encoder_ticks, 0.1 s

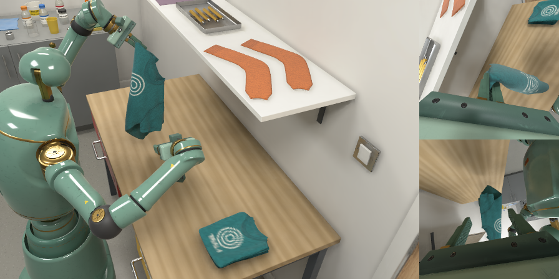R joints 102 77 -64 94 -67 109 -95, 447 -310 349, -1 86 -50, -100 -1 1, 81. L joints 146 28 -74 99 131 -112 32, 474 64 526, 71 -24 -66, -71 -24 -66, 3. Torso joints 241. Base. Camera 163 -1237 1142, 33 71 -62, 92 -40 3
3206,2924,1317,3117,1282,3286,971,81,3709,2372,1211,3173,3540,771,2409,3,241,0,0,2048

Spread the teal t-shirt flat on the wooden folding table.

3205,2923,1316,3116,1281,3285,971,81,3745,2342,1212,3102,3575,745,2391,0,241,0,0,2048
